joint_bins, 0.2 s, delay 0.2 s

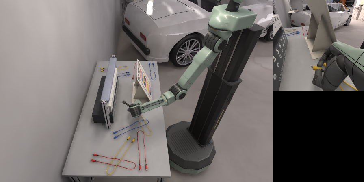R joints -2 27 62 -46 -109 157, 602 -172 882, 27 -50 -82, -87 -48 1, 1, tips 22 41 128, 24 68 131, 8 55 75, -14 52 67. Torso joints 730. Base. Camera 933 742 1977, -28 -67 -68, -92 40 -1

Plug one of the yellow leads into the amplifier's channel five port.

131 129 135 114 141 92 1 128 128 128 128 128 128 128 128 128 128 128 128 128 128 128 128
